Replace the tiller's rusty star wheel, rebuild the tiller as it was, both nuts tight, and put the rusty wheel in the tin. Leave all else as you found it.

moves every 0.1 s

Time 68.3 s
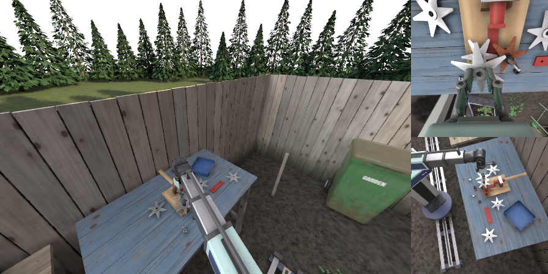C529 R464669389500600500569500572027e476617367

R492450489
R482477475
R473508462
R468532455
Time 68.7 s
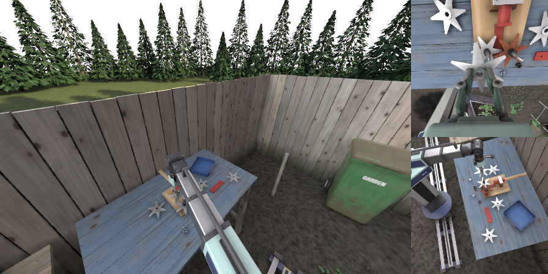C529 R459663382500600500569500572027e473608362

R467545453
R467550453
R469554456
R472558460
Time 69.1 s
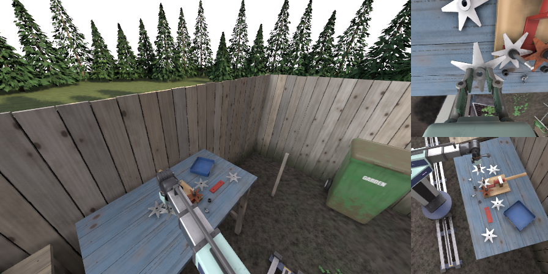C529 R449678368500600500569500572027e465621349

R478564469
R486569480
R493561489
R497542495
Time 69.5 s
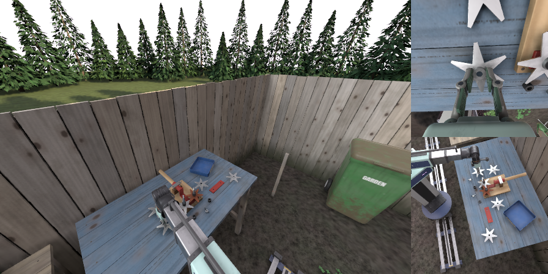C529 R444699361500600500569500572027e460638342

R499522498
hold
hold
hold
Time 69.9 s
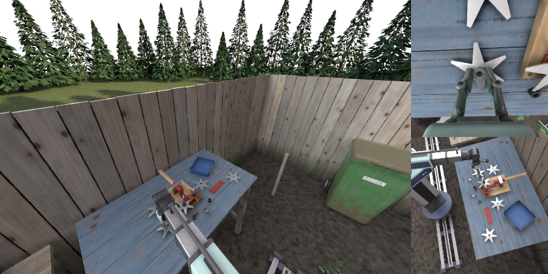C529 R444702361500600500569500572027e460643342

hold
R500500500500500500519
hold
hold
hold
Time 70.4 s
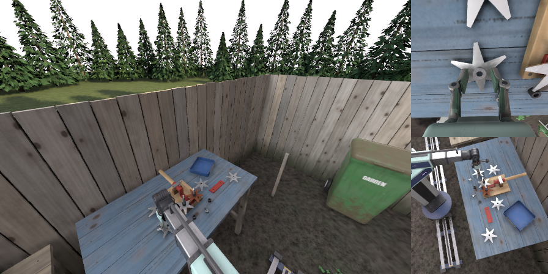C529 R444702361500600500569500572046e460643342

hold
hold
R500496500
R500477500
R500454500
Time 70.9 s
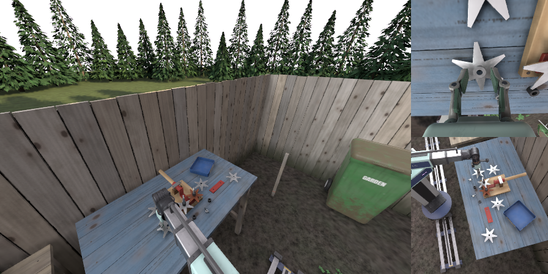C529 R444699361500600500569500572046e460642342

R501435500
R502427502500500500496
R510429512
R519436523
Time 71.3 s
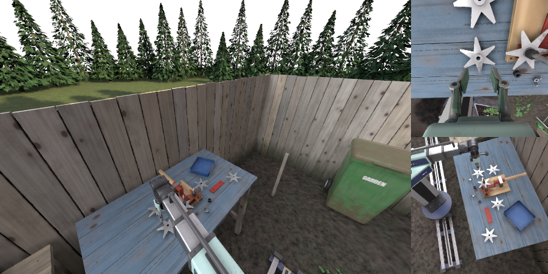C529 R445678363500600500569500572042e461624343

R530449538
R539462548
R544472555
R547477558
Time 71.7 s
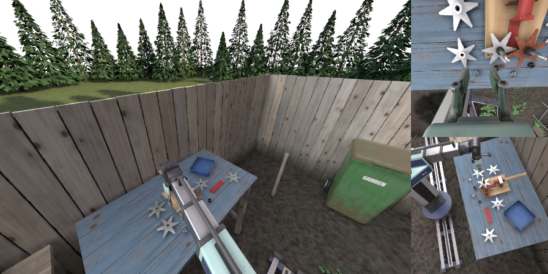C529 R457665377499600500569501572042e469613354

R547479559
R547480560
R547485559
R545495556
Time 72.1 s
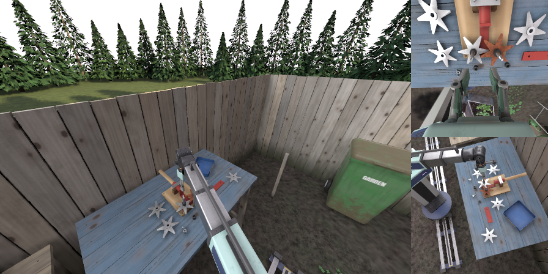C529 R471660395499600500569501572042e480607371

R535517544
R524539529
R512555515
R505561506
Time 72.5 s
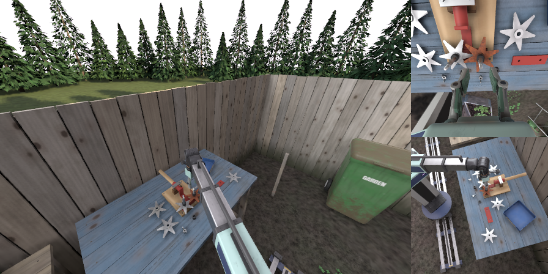C529 R479671405500600500569501572042e488614381

R502563502
R500560500
R500546499
R500528499
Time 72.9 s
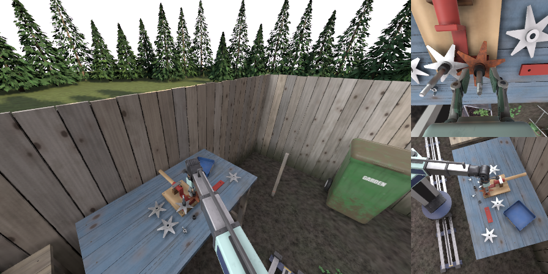C529 R479688405500600500569500572042e488630382

hold
R500505500
hold
hold
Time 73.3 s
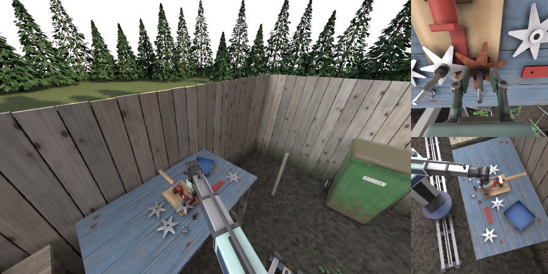C529 R479690405500600500569500572042e488633381

hold
R500500500500500500460
R500500500500500500460
R500500500500500500460
R500500500500500500469
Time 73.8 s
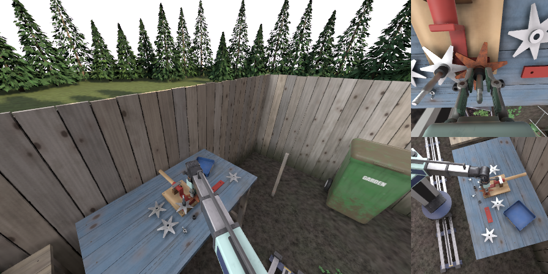C529 R479690405500600500569500572023e488633382

hold
hold
R500496500
R500481500
R500462500
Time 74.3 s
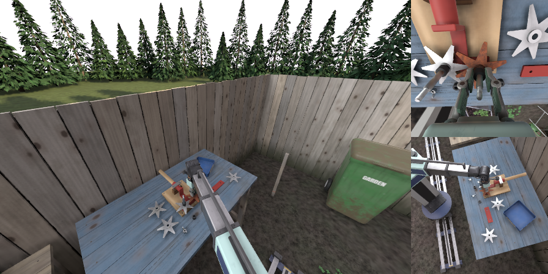C529 R479688405500600500569500572023e488632381

R500447500
R500440500
R502437500
R506440499
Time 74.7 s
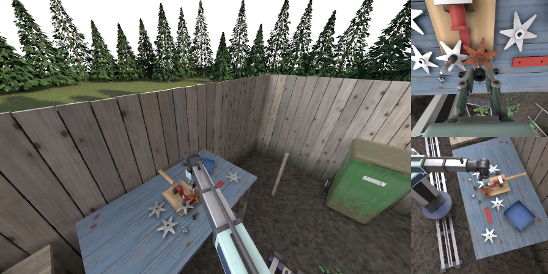C529 R479669405500600500569500572023e488617382

R520466496
R535498494
R545529492
R550547492
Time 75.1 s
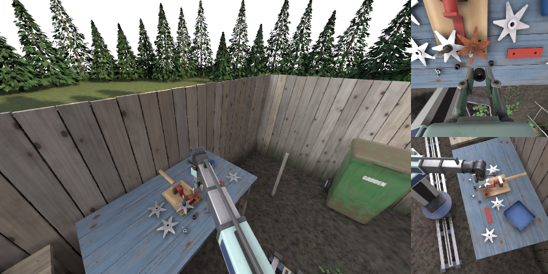C529 R489668403499600500569500572023e496612380

R549555491
R550558491
R549559491
R549559491
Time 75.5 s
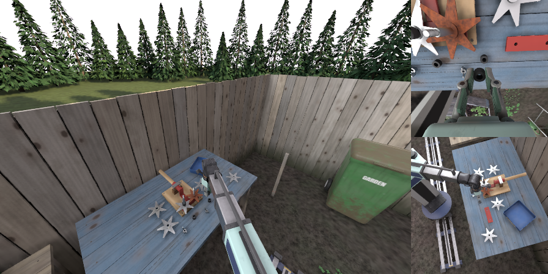C529 R504686400499600500569501572023e509627377

R547561492
R542559493
R529545495
R517528497
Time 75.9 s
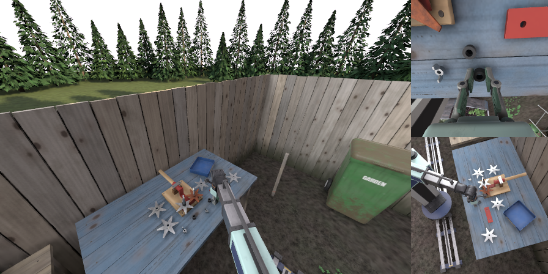C529 R516703398499600500569501572023e520643374

hold
hold
hold
hold
R500500500500500500519
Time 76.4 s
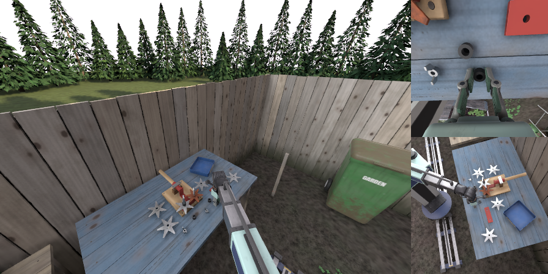C529 R518705398500600500569500572023e522645374

hold
hold
hold
R499497500500500500504
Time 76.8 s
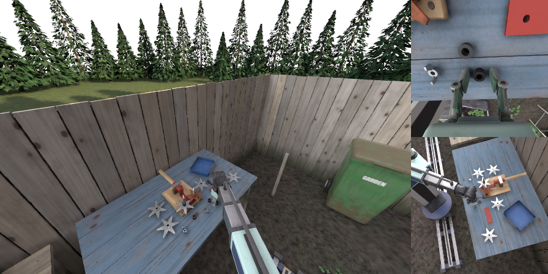C529 R518705398500600500569500572042e522645374

R499480500
R496461501
R487448502
R475445504
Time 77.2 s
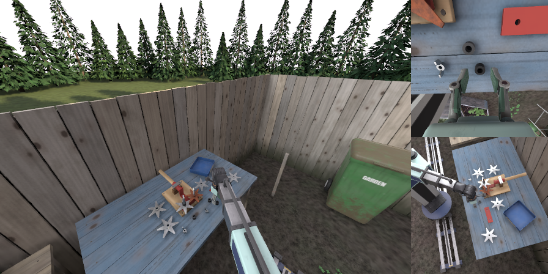C529 R516696398500600500569500572046e521638374

R461452506
R450461508
R443467510
R439471511
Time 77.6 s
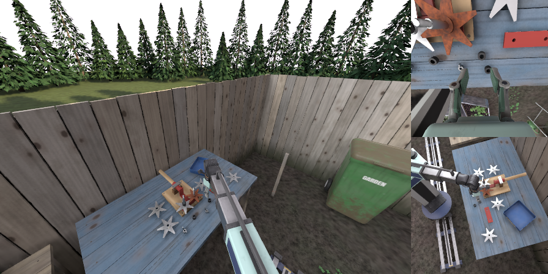C529 R503682401500600500569500572046e509626376

R438474511
R439481510
R449502508
R462525506
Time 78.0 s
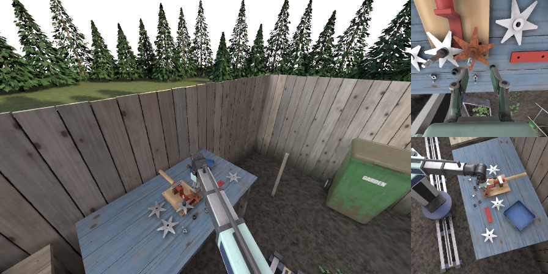C529 R485676404500600500569500572046e493621380

R477543503
R489549502
R496538500
R499524500
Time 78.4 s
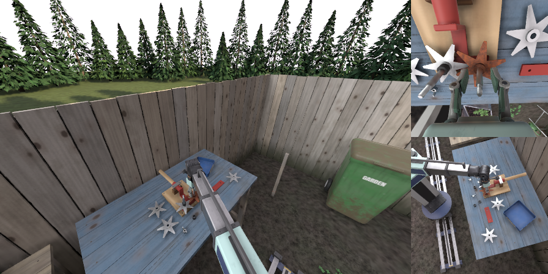C529 R479689405500600500569500572046e488632382

hold
R500504500
hold
hold
